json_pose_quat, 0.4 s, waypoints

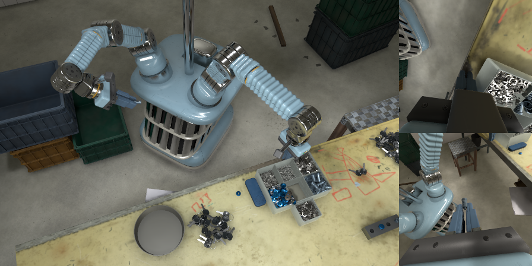R 471 85 127, -47 57 -67, 76 65 1, 11. L 318 620 12, -1 1 -100, 45 89 1, 5. Camera 942 622 1028, -46 -26 -85, -51 86 1
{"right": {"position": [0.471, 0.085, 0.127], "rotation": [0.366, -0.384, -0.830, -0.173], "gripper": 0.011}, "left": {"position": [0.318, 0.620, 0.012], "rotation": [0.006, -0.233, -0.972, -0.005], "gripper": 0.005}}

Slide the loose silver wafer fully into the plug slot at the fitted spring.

{"right": {"gripper": 0.008}, "left": {"position": [0.315, 0.617, 0.024], "rotation": [0.007, -0.233, -0.972, -0.005], "gripper": 0.006}}
